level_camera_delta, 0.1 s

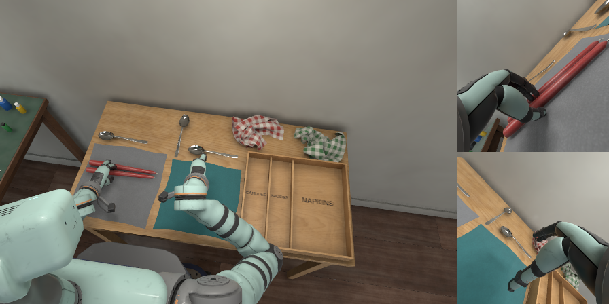R -61 822 354, 2 98 17, 13 -18 98, 81, tips 13 -10 103, 18 89 104, 3 90 105. L -375 965 416, 5 91 42, -11 42 -90, 23, tips 12 -22 104, 18 -57 105, 3 -58 105. Base. Camera 985, 3 88 47, 100 -3 0

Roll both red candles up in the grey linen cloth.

R500500500500500500500 L500500500500500500501t500501500i500500500m500500500
